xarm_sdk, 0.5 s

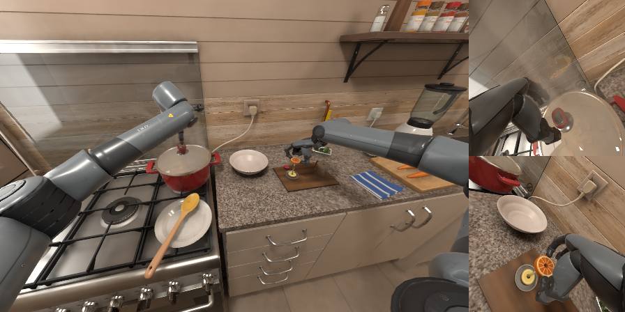R 625 -450 98, -1 0 -100, 94 33 0, 24, tips 18 19 107, 26 74 109, 6 44 65, -13 42 58. L 761 44 226, 12 3 -99, -97 -19 -12, 62, tips 17 -7 124, 27 -86 125, 6 -86 125, -16 -86 121. Base. Head -15 34. Camera 136 -23 520, 80 -22 -56, -26 -97 0
right.set_servo_cartesian([624.5, -450.2, 98.2, -179.7, -0.2, 109.1])
right.set_gripper_position(211)
right.move_thumb(17.6, 19.0, 107.4)
right.move_index(26.5, 74.2, 108.6)
right.move_middle(5.6, 44.4, 65.0)
right.move_ring(-13.5, 42.4, 57.7)
left.set_servo_cartesian([760.6, 44.5, 226.4, -173.2, 0.3, -78.8])
left.set_gripper_position(549)
left.move_thumb(16.9, -7.4, 123.9)
left.move_index(27.1, -85.6, 124.7)
left.move_middle(5.6, -86.1, 124.6)
left.move_ring(-16.1, -86.0, 121.1)
base.move(0.0, 0.0, 0.0)
head.move(-15.1, 34.1)

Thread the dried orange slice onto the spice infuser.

right.set_servo_cartesian([622.0, -448.6, 90.7, -179.7, -0.2, 109.1])
right.set_gripper_position(78)
right.move_thumb(17.6, 24.1, 106.3)
right.move_index(25.5, 68.4, 107.6)
right.move_middle(5.6, 44.5, 64.5)
right.move_ring(-13.4, 42.7, 57.3)
left.set_servo_cartesian([760.3, 44.8, 226.4, -173.2, 0.3, -78.8])
left.move_thumb(17.0, -7.1, 123.9)
left.move_index(27.0, -85.8, 124.7)
left.move_middle(5.6, -85.9, 124.6)
left.move_ring(-16.2, -85.8, 121.1)
head.move(-15.0, 34.1)
